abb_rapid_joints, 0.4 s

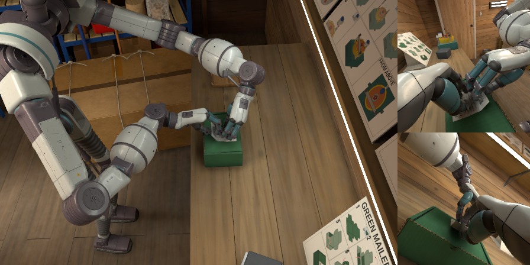R joints 49 45 -79 122 154 70 -93, 608 -66 106, 60 4 -80, 80 8 60, 2, tips 21 48 153, 33 69 154, 9 71 153. L joints 64 19 -60 69 98 -78 -40, 657 -67 103, -40 -9 -91, -9 99 -6, 17, tips 21 -39 153, 34 -77 155, 9 -75 153. Torso joints 562. Base. Camera 693 -1173 1278, -9 68 -73, 100 7 -5
T_ROB_R: MoveAbsJ [48.7,44.9,-78.9,122.5,154.1,70.4,-93.4], vmax, fine, tool0;
T_ROB_R: g_MoveTo 1.5;
T_ROB_R: Set_thumb [20.9,48.2,152.7];
T_ROB_R: Set_index [32.7,69.5,154.0];
T_ROB_R: Set_middle [8.8,70.7,152.8];
T_ROB_L: MoveAbsJ [64.5,18.6,-60.4,68.6,98.4,-78.3,-40.1], vmax, fine, tool0;
T_ROB_L: g_MoveTo 16.6;
T_ROB_L: Set_thumb [21.5,-38.7,153.3];
T_ROB_L: Set_index [33.6,-76.8,154.6];
T_ROB_L: Set_middle [9.0,-74.5,153.1];
Set_torso [561.7];
Set_base [0.0,0.0,0.0];

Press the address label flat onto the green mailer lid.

T_ROB_R: MoveAbsJ [49.1,45.2,-78.7,123.2,154.4,70.7,-93.8], vmax, fine, tool0;
T_ROB_R: g_MoveTo 29.0;
T_ROB_R: Set_thumb [21.9,31.6,152.6];
T_ROB_R: Set_index [33.6,80.2,154.0];
T_ROB_R: Set_middle [8.8,81.2,153.9];
T_ROB_L: MoveAbsJ [64.6,18.3,-60.9,67.5,97.9,-78.6,-40.1], vmax, fine, tool0;
T_ROB_L: g_MoveTo 23.0;
T_ROB_L: Set_thumb [21.7,-39.0,153.3];
T_ROB_L: Set_index [33.6,-77.0,154.9];
T_ROB_L: Set_middle [8.0,-87.0,160.1];
Set_torso [560.4];
Set_base [-0.1,0.0,0.0];
